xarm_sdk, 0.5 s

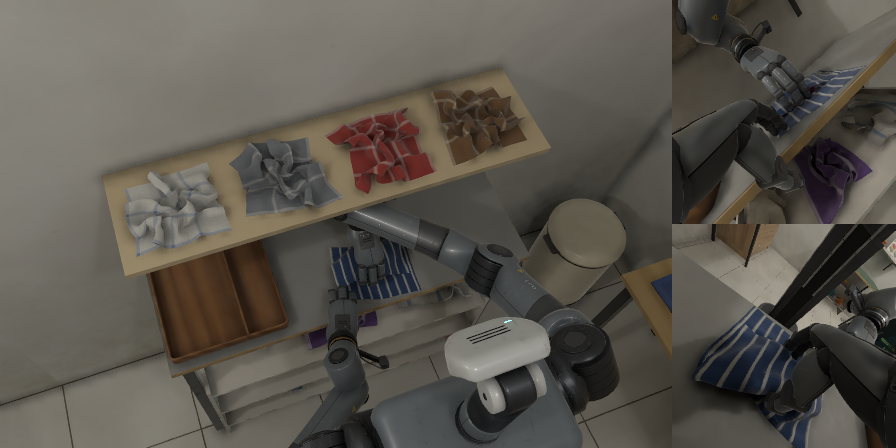R 549 -62 23, 10 0 -100, -99 8 -10, 68, tips 17 5 124, 27 89 125, 6 89 125, -16 86 121. L 448 33 -1, 36 -12 -93, -88 29 -38, 73, tips 16 -3 123, 28 -91 124, 6 -93 125, -17 -91 121. Base. Camera -73 291 1501, 44 -19 -88, -34 -94 3
right.set_servo_cartesian([548.6, -62.3, 22.8, -174.5, 0.3, -94.3])
right.set_gripper_position(598)
right.move_thumb(17.1, 4.6, 123.5)
right.move_index(27.4, 88.7, 124.8)
right.move_middle(5.6, 88.6, 124.6)
right.move_ring(-16.1, 86.2, 120.7)
left.set_servo_cartesian([447.9, 32.9, -1.4, -157.9, -0.3, -108.2])
left.set_gripper_position(644)
left.move_thumb(16.5, -2.5, 123.5)
left.move_index(27.6, -90.6, 124.2)
left.move_middle(5.6, -93.0, 125.0)
left.move_ring(-16.5, -91.1, 121.4)
base.move(0.0, 0.0, 0.0)

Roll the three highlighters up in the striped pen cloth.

right.set_servo_cartesian([548.7, -62.3, 23.0, -174.5, 0.3, -94.3])
right.set_gripper_position(467)
right.move_thumb(17.0, 11.7, 123.9)
right.move_index(27.6, 86.3, 125.5)
right.move_middle(5.6, 87.3, 124.6)
right.move_ring(-16.1, 84.2, 120.7)
left.set_servo_cartesian([430.4, 34.1, -3.1, -158.2, -0.3, -108.3])
left.set_gripper_position(626)
left.move_thumb(16.7, -3.0, 123.5)
left.move_index(27.6, -90.5, 125.1)
left.move_middle(5.6, -87.8, 124.9)
left.move_ring(-16.2, -91.3, 121.4)
base.move(0.1, 0.0, 0.0)
